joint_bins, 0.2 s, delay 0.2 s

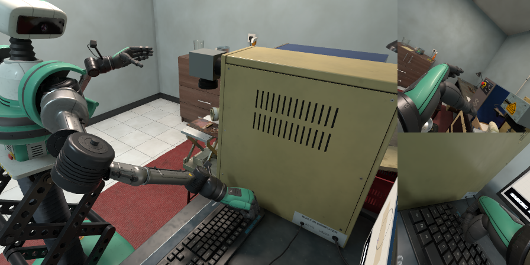R joints 108 117 -132 102 1 -39 102, 318 -693 34, 20 -28 -94, 53 -77 35, 0, tips 21 44 80, 18 48 125, 6 43 74, -10 40 66, -22 39 60. L joints 36 14 -39 134 -9 -55 100, 481 -68 416, 47 -87 -12, -84 -40 -37, 96, tips 15 12 123, 21 -106 124, 4 -106 125, -13 -107 122, -28 -104 102. Torso joints 227. Camera -232 -925 653, 68 54 -48, 62 -78 0

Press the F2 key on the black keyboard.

128 128 128 128 128 128 128 0 128 128 128 127 128 128 128 128 128 128 128 128 128 128 128 128 128 128 128 128 128 128 255 128 128 128 128 128 128 128 128 128 128 128 128 128 128 128 128
